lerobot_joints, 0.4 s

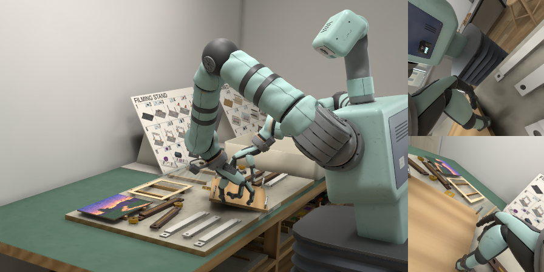R joints 70 77 -67 127 68 -58 85, 481 -163 52, -7 23 -97, 97 26 -1, 46, tips 13 -2 105, 15 85 104, 5 29 78. L joints 136 31 -144 104 -3 57 4, 392 52 50, 8 -22 -97, 96 28 2, 31, tips 10 -9 104, 16 -26 74, 2 -79 105. Torso joints 176. Base. Camera -310 1445 560, 49 -85 -20, -86 -51 4
{"right_j1.pos": 69.6, "right_j2.pos": 76.6, "right_j3.pos": -67.0, "right_j4.pos": 127.3, "right_j5.pos": 68.5, "right_j6.pos": -58.4, "right_j7.pos": 85.1, "right_grip.pos": 58, "right_thumb_x.pos": 12.6, "right_thumb_y.pos": -2.1, "right_thumb_z.pos": 104.8, "right_index_x.pos": 14.6, "right_index_y.pos": 85.3, "right_index_z.pos": 104.1, "right_middle_x.pos": 4.9, "right_middle_y.pos": 28.7, "right_middle_z.pos": 78.5, "left_j1.pos": 135.8, "left_j2.pos": 30.6, "left_j3.pos": -144.0, "left_j4.pos": 104.4, "left_j5.pos": -2.9, "left_j6.pos": 57.0, "left_j7.pos": 4.3, "left_grip.pos": 38, "left_thumb_x.pos": 10.0, "left_thumb_y.pos": -9.2, "left_thumb_z.pos": 104.3, "left_index_x.pos": 16.3, "left_index_y.pos": -25.9, "left_index_z.pos": 73.8, "left_middle_x.pos": 1.8, "left_middle_y.pos": -79.0, "left_middle_z.pos": 105.5, "t1.pos": 176.0, "forward.pos": 0.0, "left.pos": 0.0, "turn_left.pos": 0.0}

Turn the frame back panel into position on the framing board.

{"right_j1.pos": 69.7, "right_j2.pos": 76.4, "right_j3.pos": -67.1, "right_j4.pos": 127.2, "right_j5.pos": 68.9, "right_j6.pos": -57.5, "right_j7.pos": 83.7, "right_grip.pos": 55, "right_thumb_x.pos": 11.9, "right_thumb_y.pos": -1.7, "right_thumb_z.pos": 104.9, "right_index_x.pos": 22.6, "right_index_y.pos": 79.4, "right_index_z.pos": 105.4, "right_middle_x.pos": 5.0, "right_middle_y.pos": 28.5, "right_middle_z.pos": 79.2, "left_j1.pos": 135.8, "left_j2.pos": 30.3, "left_j3.pos": -143.7, "left_j4.pos": 104.0, "left_j5.pos": -3.2, "left_j6.pos": 57.2, "left_j7.pos": 3.9, "left_grip.pos": 66, "left_thumb_x.pos": -13.2, "left_thumb_y.pos": 15.4, "left_thumb_z.pos": 93.7, "left_index_x.pos": 16.3, "left_index_y.pos": -25.8, "left_index_z.pos": 74.0, "left_middle_x.pos": 1.8, "left_middle_y.pos": -78.8, "left_middle_z.pos": 105.4, "t1.pos": 176.1, "forward.pos": 0.0, "left.pos": -0.1, "turn_left.pos": 0.0}
